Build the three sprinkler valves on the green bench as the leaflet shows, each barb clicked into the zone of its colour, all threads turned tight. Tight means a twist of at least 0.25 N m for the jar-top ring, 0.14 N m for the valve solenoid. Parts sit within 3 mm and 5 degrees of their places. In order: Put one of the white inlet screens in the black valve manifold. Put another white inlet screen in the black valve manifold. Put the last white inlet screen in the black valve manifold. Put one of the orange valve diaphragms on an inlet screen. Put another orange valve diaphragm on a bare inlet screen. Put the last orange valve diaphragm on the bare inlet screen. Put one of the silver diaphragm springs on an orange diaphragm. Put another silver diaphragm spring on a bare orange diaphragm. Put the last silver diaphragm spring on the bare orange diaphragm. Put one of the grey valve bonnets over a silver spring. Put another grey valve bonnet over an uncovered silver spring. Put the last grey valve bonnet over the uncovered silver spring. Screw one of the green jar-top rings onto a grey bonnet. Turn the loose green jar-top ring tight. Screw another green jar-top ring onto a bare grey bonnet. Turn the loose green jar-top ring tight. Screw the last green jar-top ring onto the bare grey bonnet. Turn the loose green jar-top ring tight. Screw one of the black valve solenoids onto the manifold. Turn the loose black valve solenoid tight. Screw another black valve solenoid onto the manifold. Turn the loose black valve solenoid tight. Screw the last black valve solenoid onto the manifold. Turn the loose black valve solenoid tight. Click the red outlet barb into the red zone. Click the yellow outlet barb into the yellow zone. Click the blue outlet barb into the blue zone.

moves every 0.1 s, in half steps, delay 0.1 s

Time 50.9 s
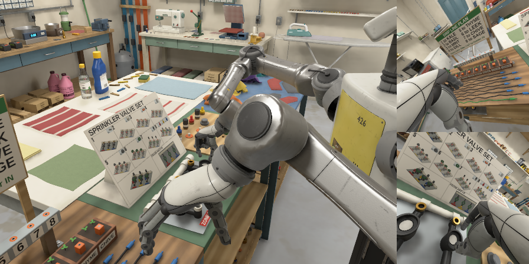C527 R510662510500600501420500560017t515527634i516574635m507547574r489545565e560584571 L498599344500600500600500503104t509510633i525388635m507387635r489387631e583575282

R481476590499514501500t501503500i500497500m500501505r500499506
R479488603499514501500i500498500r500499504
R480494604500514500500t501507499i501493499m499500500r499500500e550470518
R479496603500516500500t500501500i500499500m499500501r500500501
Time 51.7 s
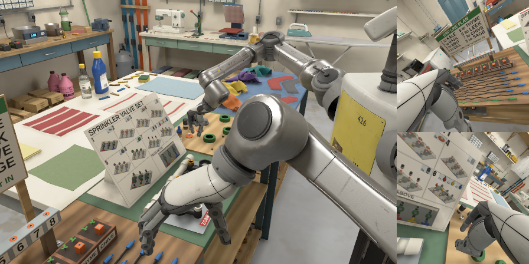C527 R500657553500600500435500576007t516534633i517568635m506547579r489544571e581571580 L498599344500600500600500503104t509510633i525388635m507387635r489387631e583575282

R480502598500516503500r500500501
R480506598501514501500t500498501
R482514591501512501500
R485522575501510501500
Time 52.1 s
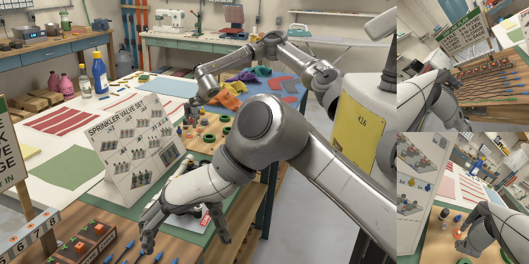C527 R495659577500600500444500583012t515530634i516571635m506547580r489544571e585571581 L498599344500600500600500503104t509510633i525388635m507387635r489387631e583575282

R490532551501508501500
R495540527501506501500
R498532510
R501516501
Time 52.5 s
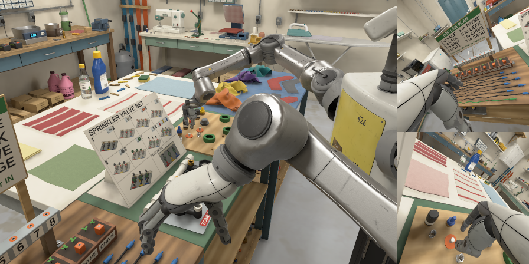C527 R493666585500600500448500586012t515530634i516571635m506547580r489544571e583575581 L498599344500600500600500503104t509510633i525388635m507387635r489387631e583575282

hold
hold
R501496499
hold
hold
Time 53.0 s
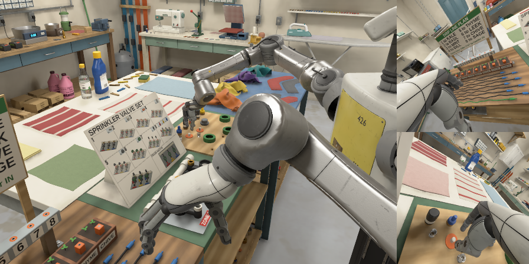C527 R493668585500600500448500586012t515530634i516571635m506547580r489544571e582576581 L498599344500600500600500503104t509510633i525388635m507387635r489387631e583575282

R500496497
hold
hold
hold
R502514496
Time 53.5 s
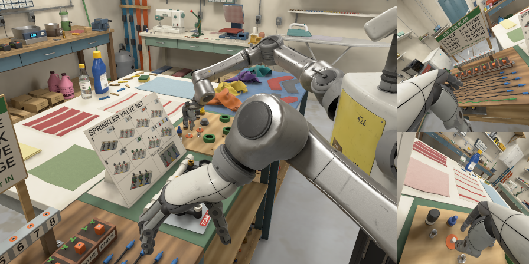C527 R492667585500600500448500586012t515530634i516571635m506547580r489544571e582576581 L498599344500600500600500503104t509510633i525388635m507387635r489387631e583575282

R502532496
R501540499e482518495
R501536499e480512494
R501518499500500500500e489510497
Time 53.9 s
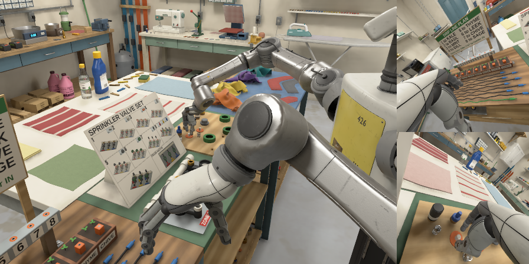C527 R492675585500600500448500586012t515530634i516571635m506547580r489544571e580579580 L498599344500600500600500503104t509510633i525388635m507387635r489387631e583575282

R504504499
hold
Rt501503500i500499500
Rt501506500i500496500
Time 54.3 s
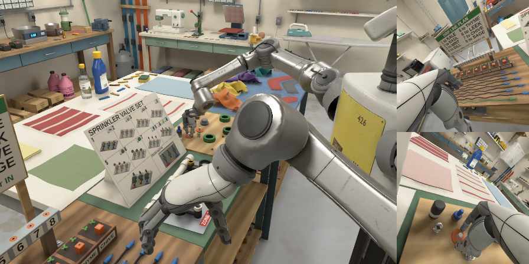C527 R493676585500600500448500586012t515530634i516571635m506547580r489544571e579579580 L498599344500600500600500503104t509510633i525388635m507387635r489387631e583575282

hold
Rt501505500i500496500
Rt501505500i501496500
Ri501496500
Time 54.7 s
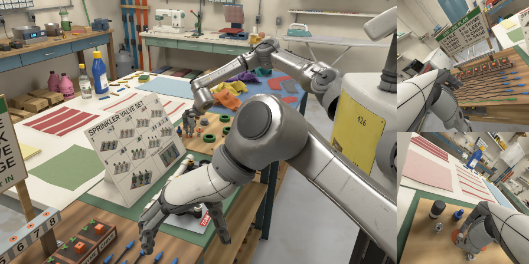C527 R493676585500600500448500586002t516538634i517566635m506547580r489544571e579580580 L498599344500600500600500503104t509510633i525388635m507387635r489387631e583575282

Rt501504500i501495500
Rt500501500i500499500
Rt500505498i500495498m500500499r500500499
R501498499t501510497i501491497m500500496r500500497
Rt501512496i501489496
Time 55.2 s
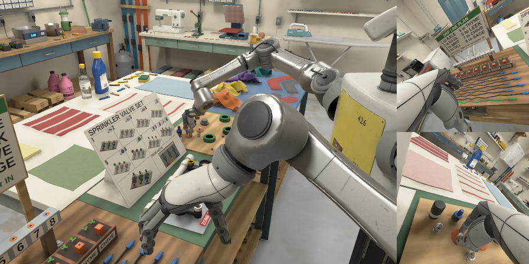C527 R493676585500600500448500586000t517539635i517564636m506547580r489544571e579579580 L498599344500600500600500503104t509510633i525388635m507387635r489387631e583575282

Rt501511496r500500497
Rt501511496m500500497r500500497
Rt501511496m500500497r500500497
Rt501511497m500500497r500500497
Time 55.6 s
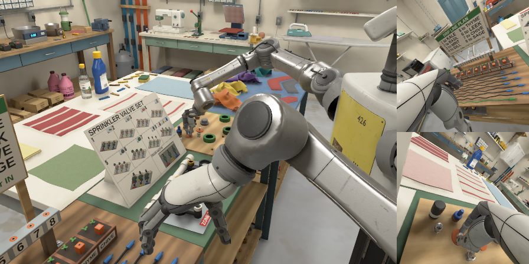C527 R492676585500600500448500586000t517540634i517563635m507547576r489544567e579580580 L498599344500600500600500503104t509510633i525388635m507387635r489387631e583575282

Rt501511497m500500497r500501497
Rt501511497m500500497r500501497
Rt501511497m500500497r500501497
Rt501511496m500500497
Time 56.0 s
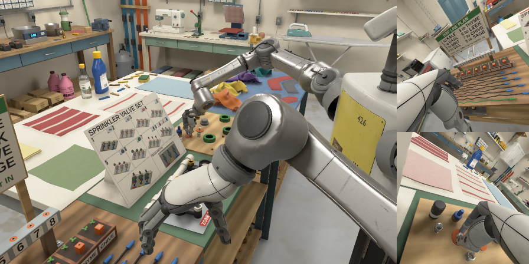C527 R492676585500600500448500586000t517540634i517563635m507548573r489545563e579580580 L498599344500600500600500503104t509510633i525388635m507387635r489387631e583575282

Rt501511496m500500497r500501498
Rt501511496m500501497
Rt501511497i502489497r500502499
Rt501511497
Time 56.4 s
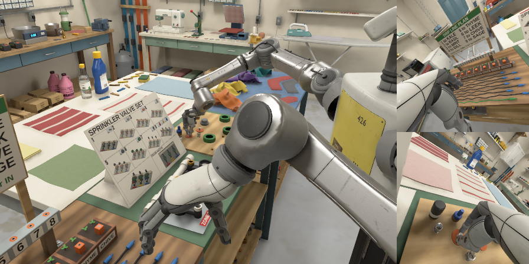C527 R492676585500600500448500586000t517540634i517563635m507548569r489546561e579580580 L498599344500600500600500503104t509510633i525388635m507387635r489387631e583575282

R504482499t500511497
R504454496t500511496
R506426486500498500500t500511496
R509410472500496500500t500511496
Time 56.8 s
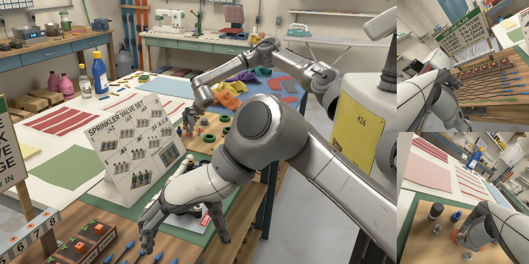C527 R493672584500600500448500586000t517540634i517563636m507549568r489547560e580577580 L498599344500600500600500503104t509510633i525388635m507387635r489387631e583575282

R516420447500494500500t500511496
R522448419500492500500t500511497
R520474402499490499500t500511497
R513492394500488497500t500511497
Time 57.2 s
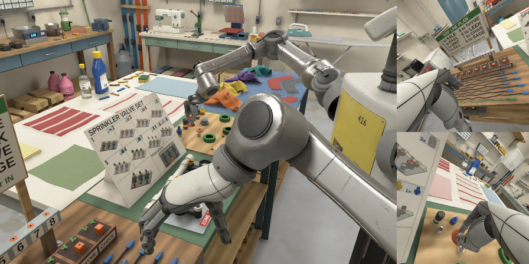C527 R496656573499600500445499583000t517540634i517563636m507549568r489547560e585570581 L498599344500600500600500503104t509510633i525388635m507387635r489387631e583575282

R506500390500488497500t500511496
R502500388499490499500t500511496
R497498390499490499500t500511496e440520480
R496498391500488500500t500511497e436520476
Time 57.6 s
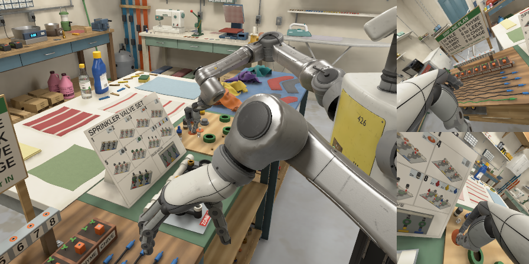C527 R497655550500600500438500578000t517540634i517563636m507549568r489547560e578573579 L498599344500600500600500503104t509510633i525388635m507387635r489387631e583575282

R493498391500488500500t500511497e431524471
R492500392499488499500t500511497e425528464
R492500392499490499500t500511496e423530460
R492500392500490500500t500511496e421528451
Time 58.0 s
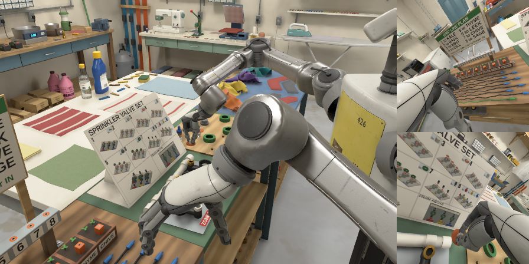C527 R495655526500600500431500572000t517540634i517563636m507549568r489547560e564577573 L498599344500600500600500503104t509510633i525388635m507387635r489387631e583575282

R490500391500488500500t500511496 L503500500
R489496392500488500500t500511497
R490498394500488500500t500511497
R490500394499488499500t500511497
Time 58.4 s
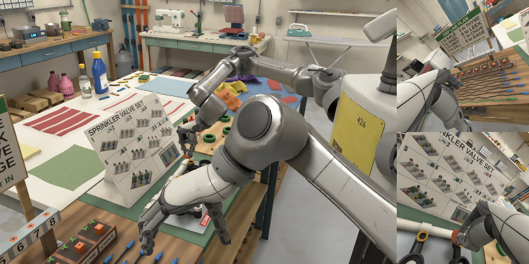C527 R493655502500600500425500567000t517540634i517563636m507549568r489547560e547583561 L498599344500600500600500503104t509510633i525388635m507387635r489387631e583576282

R490498394499490499500t500511496
R490498394499490501500t500511496
R490500394499488501500t500511496
R492504395500488500500t500510497
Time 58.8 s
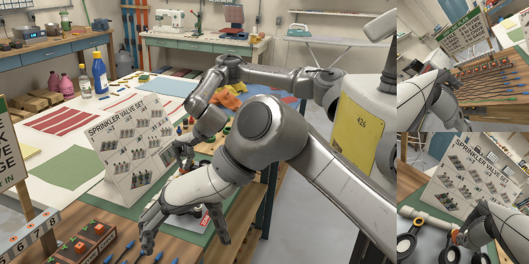C527 R490655475500600500419500559000t517540634i517563636m507549568r489547560e529588540 L498599344500600500600500503104t509510633i525388635m507387635r489387631e583576282

R493510402499490501500t500510497
R495516419499492501500t500510497
R496524446499494501500t500511496
R499534473499496501500t500511496
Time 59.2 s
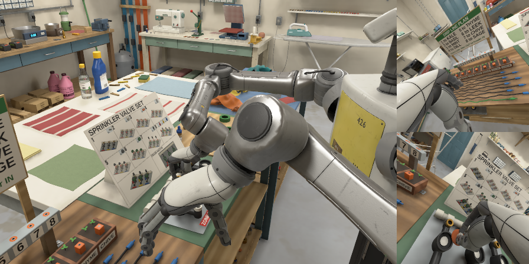C527 R488658455500600500415500553000t517540634i517563636m507549568r489547560e521592525 L498599343500600500600500503104t509510633i525388635m507387635r489387631e583575282

R502530493t500511496
R501514501t500511497i501489496
Rt500511497
Rt500511497
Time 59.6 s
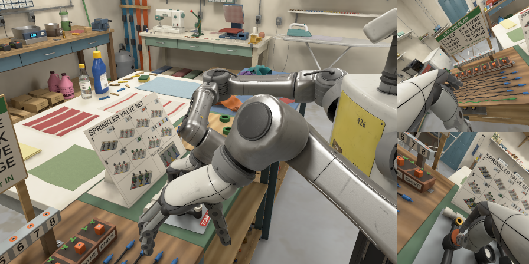C527 R488663453500600500415500553000t517540634i517563636m507549568r489547560e521595523 L498599344500600500600500503104t509510633i525388635m507387635r489387631e583575282

Rt500511496i502489496
Rt500511496
Rt500511496
R503500506t500511496
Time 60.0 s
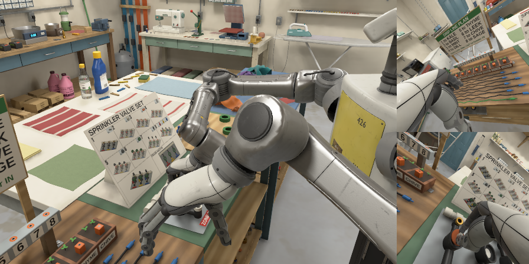C527 R488663452500600500415500552000t517540634i517563635m507549568r489547560e521595523 L498599343500600500600500503104t509510633i525388635m506387635r489387631e583575282

Rt500511496
Rt500511496
Rt500511496
Rt500511497
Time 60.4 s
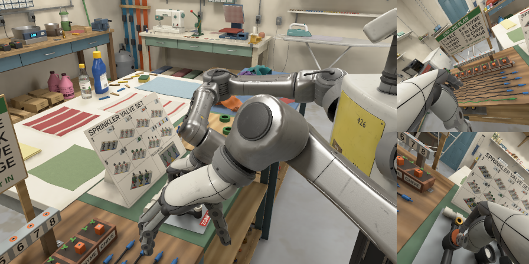C527 R488664453500600500415500552000t517540634i517563635m507549568r489547560e521595524 L498599343500600500600500503104t509510633i525388635m507387635r489387631e583575282

Rt500511497
Rt500511497
Rt500512496
R501502504t500512496
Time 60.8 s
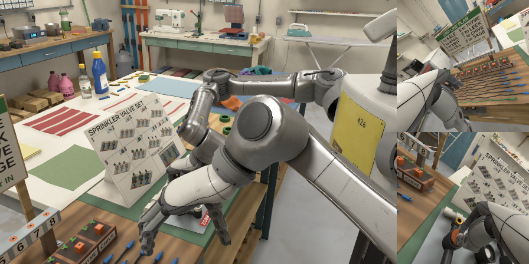C527 R488664453500600500415500553000t517540634i517563635m507549568r489547560e521595524 L498599343500600500600500503104t509510633i525388635m507387635r489387631e583575282

R501508504t500512496
R503510503t500511496
R503510500t500511496
Rt500511496
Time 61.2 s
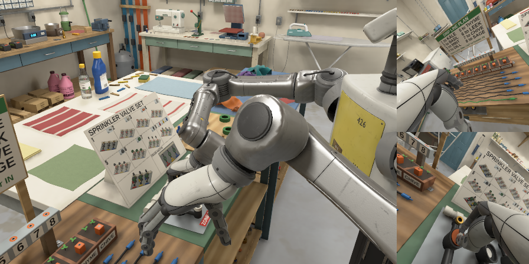C527 R488666453500600500415500553000t517540634i517563635m507549568r489547560e521596524 L498599343500600500600500503104t509510633i525388635m507387635r489387631e583575282

Rt500511497
Rt500511497
Rt500511497
Rt500509497i501492497
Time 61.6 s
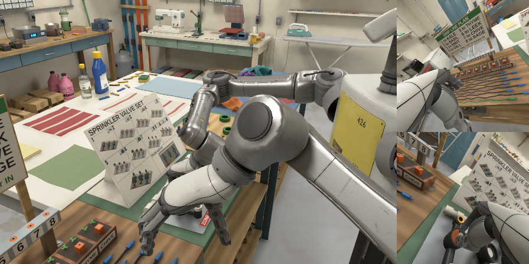C527 R488666453500600500415500553000t517540634i517563635m507549568r489547560e521596524 L498599343500600500600500503104t509510633i525388635m507387635r489387631e583575282

Rt500503499i500497499
Rt500499500i500501500
hold
Rt500499500i500501500
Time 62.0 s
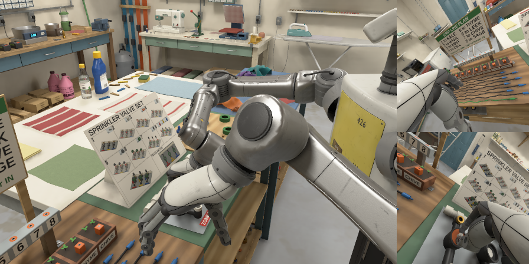C527 R488666453500600500415500553002t517538634i517564635m507549568r489547560e521596524 L498599343500600500600500503104t509510633i525388635m507387635r489387631e583575282

Rt500499500
Rt500497500i500503500
Rt499495500i499505500m500499503r500499503
Rm500498505r500497507
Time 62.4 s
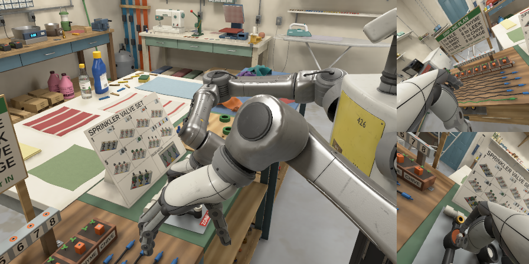C527 R488666453500600500415500553005t516536634i517566635m507549568r489547560e521596524 L498599343500600500600500503104t509510633i525388635m507387635r489387631e583575282

Ri499502500m500499508r500497507
R501494504r500498507
R503474506m500501504
R503452511m500500502r500500503
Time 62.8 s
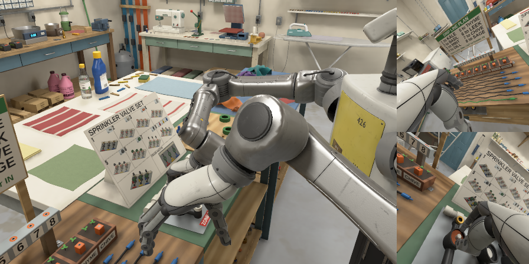C527 R488665453500600500415500553009t516533634i516570635m507547576r489544569e521596524 L498599343500600500600500503104t509510633i525388635m507387635r489387631e583575282

R507446543500502500500m500500502
R512452577500504500500t500498500i500501500m500500502r500500501
R516470601500506500500m500500502
R515486609500506500500m500500502e554488592
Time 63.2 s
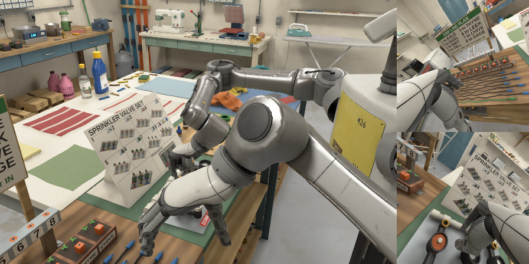C527 R489655465499600500416499554010t515532634i516570635m507547578r489544571e525589533 L498599343500600500600500503104t509510633i525388635m507387635r489387631e583575282

R515494609501504499500m500500502e558488588
R515498607501506499500
R515500607
R515498607500506500500
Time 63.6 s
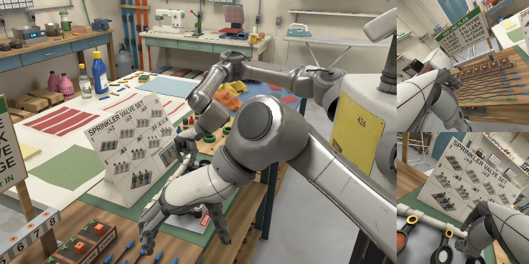C527 R492654489500600500418500558012t515531634i516571635m507547580r489544571e538585552 L498599344500600500600500503104t509510633i525388635m506387635r489387631e583575282

R515498609500506500500
R517498608500506500500
R515498607500506500500
R513498606500506500500
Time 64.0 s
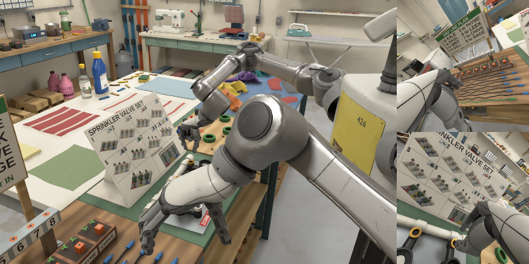C527 R495654512500600500421500561012t515531634i516571635m507547580r489544571e556579568 L498599344500600500600500503104t509510633i525388635m507387635r489387631e583575282

R514498608500506500500
R515498607500506500500
R515498607500506500500
R515498607500506500500
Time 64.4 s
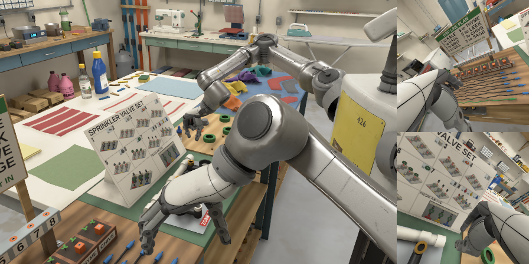C527 R498654536500600500423500564012t515531634i516571635m507547580r489544571e574573577 L498599344500600500600500503104t509510633i525388635m507387635r489387631e583575282

R515498607501506501500
R517498605501506501500
R517498605500504500500
R515498607500504500500
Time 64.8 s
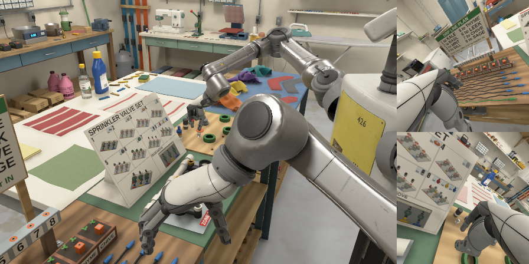C527 R501654560500600500426500567012t515531634i516571635m507547580r489544571e588568581 L498599344500600500600500503104t509510633i525388635m507387635r489387631e583576282

R515498607501506501500
R515500607501506501500
R515508604500506500500
R514516597500506500500
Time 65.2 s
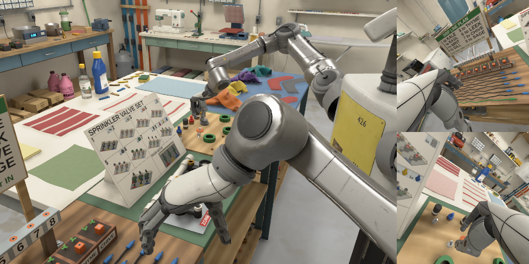C527 R504654584500600500429500570012t515531634i516571635m507547580r489544571e598564582 L498599344500600500600500503104t509510633i525388635m507387635r489387631e583576282

R512528580501504501500
R511540558
R506546533501502501500
R504544513
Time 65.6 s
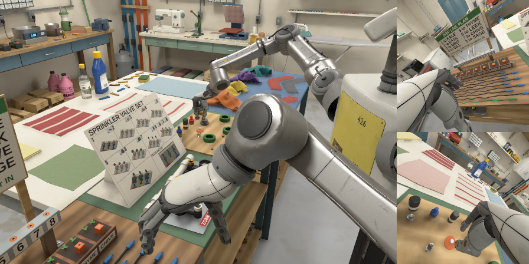C527 R506662600501600500431501572012t515531634i516571635m507547580r489544571e599565583 L498599344500600500600500503104t509510633i525388635m506387635r489387631e583576282

R504528502
R503508497
hold
hold
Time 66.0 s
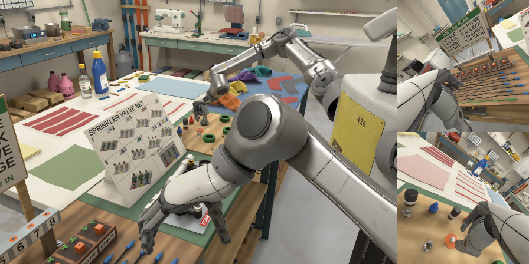C527 R506667601500600500431500572012t515531634i516571635m507547580r489544571e597568583 L498599344500600500600500503104t509510633i525388635m507387635r489387631e583576282

hold
hold
R500496497
R500496494e490496498
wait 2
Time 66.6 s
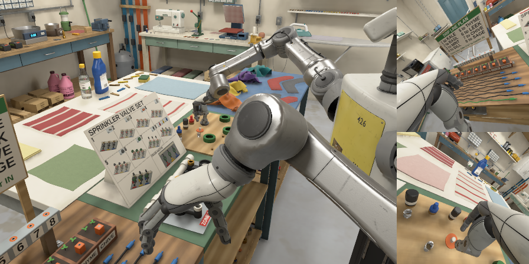C527 R506667600500600500431500572012t515531634i516571635m507547580r489544571e596568583 L498599344500600500600500503104t509510633i525388635m507387635r489387631e583575282

hold
hold
R501514499
R500532500
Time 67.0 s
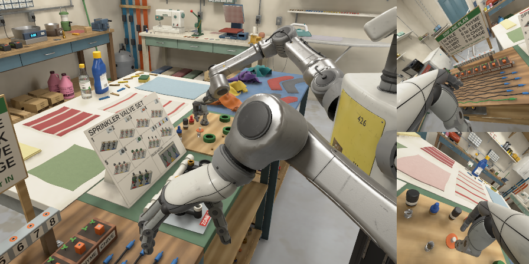C527 R506668600500600500431500572012t515531634i516571635m507547580r489544571e596567583 L498599344500600500600500503104t509510633i525388635m507387635r489387631e583575282

R500540500
R501536499
R501520499
hold
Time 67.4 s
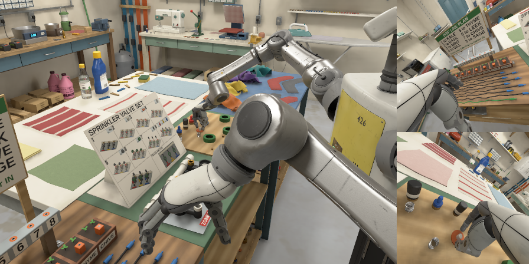C527 R505676600500600500431500572012t515531634i516571635m507547580r489544571e592571583 L498599344500600500600500503104t509510633i525388635m506387635r489387631e583575282

hold
Rt500502500i500498500
Rt501505500i500495500
Rt501505500
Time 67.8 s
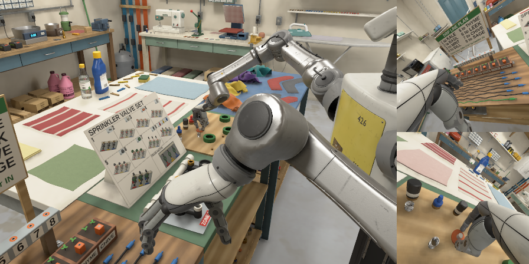C527 R506676600500600500431500572010t515532634i516570636m507547580r489544571e592572583 L498599344500600500600500503104t509510633i525388635m507387635r489387631e583575282

Rt501505500i501495500
Rt501505500i501495500
Rt501504500i501495500
Rt501504500i500495500
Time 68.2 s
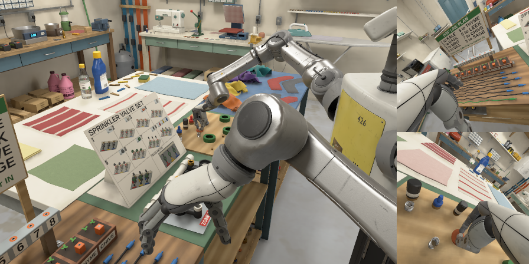C527 R506676600500600500431500572001t516538635i517564636m507547580r489544571e592572583 L498599344500600500600500503104t509510633i525388635m507387635r489387631e583575282

Rt500503499i500496499
Rt501507497i501492497m500500498r500500498
Rt501512495i502489495m500500496r500500497
Rt501512496r500500497
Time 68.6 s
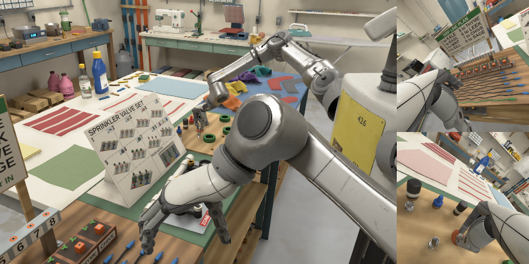C527 R506676600500600500431500572000t516538634i517562636m507547579r489544570e592572583 L498599344500600500600500503104t509510633i525388635m507387635r489387631e583575282

Rt501512496i502489496m500500497r500500497
Rt501511497m500500497r500500497
Rt501511497m500500497r500500497
Rt501511497m500500497r500501497
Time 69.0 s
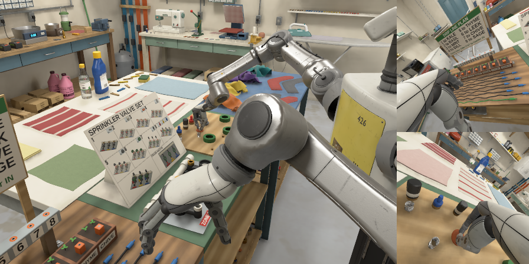C527 R506676600500600500431500572000t517539634i517562635m507547575r489544566e592572583 L498599344500600500600500503104t509510633i525388635m507387635r489387631e583575282

R503492497t501511497m500500497r500501497
R503468494t501511497m500500497r500501497
R500442489t501511497m500500497r500501497
R499424470499498501500t501511496m500500497
